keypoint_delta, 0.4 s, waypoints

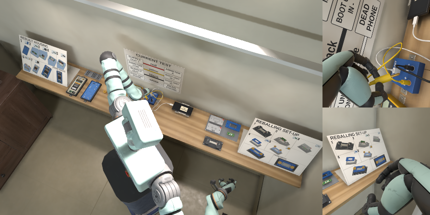R 371 1328 270, 2 72 69, 100 -5 2, 14, tips 14 21 90, 14 58 92, 6 36 63. L -99 1451 878, -16 95 27, -75 6 -65, 2, tips 14 -28 90, 17 -47 91, 6 -38 53. Base. Camera 1592, 1 88 47, 100 -1 0

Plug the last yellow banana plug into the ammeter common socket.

R501500500495500500504500500t500500500i500500501m500500500 L474530516461466553455467546t502491496i500508496m500500500 B500500500
